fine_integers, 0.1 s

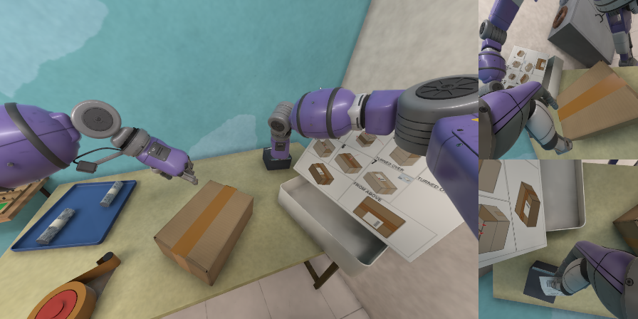R 652 -297 186, 82 -37 -44, -43 11 -89, 0, tips 15 40 124, 18 51 125, 6 45 63, -10 43 56. L 481 83 232, 38 -11 -92, 40 91 6, 43, tips 15 -7 124, 15 -86 125, 6 -44 74, -10 -40 66. Base. Camera 132 -16 547, 78 -15 -60, -18 -98 0
65198,-29718,18589,-13108,18794,-12287,0,1521,4046,12383,1759,5086,12511,624,4479,6348,-992,4273,5635,48053,8290,23211,5745,26715,-324,4267,1512,-700,12417,1495,-8583,12522,595,-4351,7425,-972,-4022,6603,0,0,0

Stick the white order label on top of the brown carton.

62825,-27156,21596,-16002,16555,-10738,0,1613,5148,12000,1879,4117,12120,625,4480,6339,-990,4276,5628,46961,6621,22129,8735,25602,25,3567,1512,-1200,12417,1495,-7983,12522,597,-4352,7390,-970,-4022,6588,2,9,1
